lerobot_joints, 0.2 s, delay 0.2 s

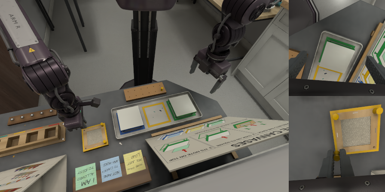R joints 89 38 -117 78 -62 5 27, 534 -254 863, 0 1 -100, 97 25 0, 10. L joints 105 57 -116 122 -74 0 94, 391 227 970, 0 0 -100, 87 50 0, 110. Torso joints 793. Base. Camera 772 -25 1415, -56 3 -83, 2 100 2
{"right_j1.pos": 88.8, "right_j2.pos": 38.1, "right_j3.pos": -117.2, "right_j4.pos": 78.4, "right_j5.pos": -62.1, "right_j6.pos": 4.8, "right_j7.pos": 27.3, "right_grip.pos": 9, "left_j1.pos": 105.4, "left_j2.pos": 56.5, "left_j3.pos": -116.3, "left_j4.pos": 122.4, "left_j5.pos": -74.1, "left_j6.pos": -0.3, "left_j7.pos": 93.8, "left_grip.pos": 100, "t1.pos": 792.6, "forward.pos": 0.0, "left.pos": 0.0, "turn_left.pos": 0.0}

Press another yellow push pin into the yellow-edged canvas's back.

{"right_j1.pos": 87.5, "right_j2.pos": 37.2, "right_j3.pos": -117.8, "right_j4.pos": 74.4, "right_j5.pos": -60.8, "right_j6.pos": 5.6, "right_j7.pos": 24.9, "right_grip.pos": 0, "left_j1.pos": 105.4, "left_j2.pos": 56.5, "left_j3.pos": -116.3, "left_j4.pos": 122.5, "left_j5.pos": -74.1, "left_j6.pos": -0.3, "left_j7.pos": 93.8, "left_grip.pos": 100, "t1.pos": 792.6, "forward.pos": 0.0, "left.pos": 0.0, "turn_left.pos": 0.0}
